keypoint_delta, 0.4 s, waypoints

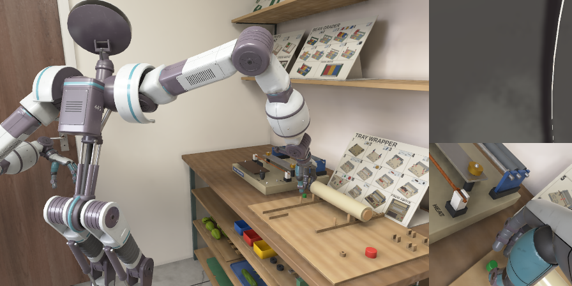R 387 522 1267, 0 100 0, 69 0 73, 29, tips 22 33 153, 34 82 155, 9 83 154. L -773 553 1471, 17 89 -43, -98 19 2, 93, tips 21 -1 153, 30 -115 154, 6 -115 154. Base. Camera 1397, -1 24 97, 100 2 0

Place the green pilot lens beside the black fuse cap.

R499525499497501497503501503t500500500i500500500m500500500 L500500500496501500504499500t500500500i500500500m500500500 B500500500
